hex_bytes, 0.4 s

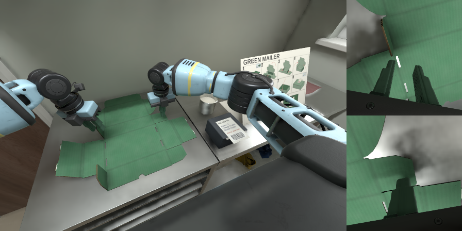R -52 457 471, 0 100 -1, 92 0 39, 0. L -290 395 329, 15 98 11, 99 -14 -9, 30. Base. Head -22 45. Camera 1392, 0 71 71, 100 0 0

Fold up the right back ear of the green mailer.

83D9BF87A800800800FFF77FA05899788888B7E29D800800800800800
